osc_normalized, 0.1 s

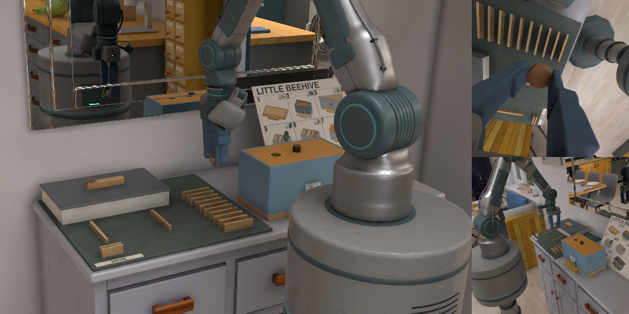R 467 87 184, -6 0 -100, -100 -1 6, 33. Base. Camera -911 869 748, 81 -48 -33, -50 -86 3

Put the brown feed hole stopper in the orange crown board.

[0.028, -0.137, -0.004, 0.000, 0.000, 0.000, 0.48, 0.000, 0.000, 0.000]
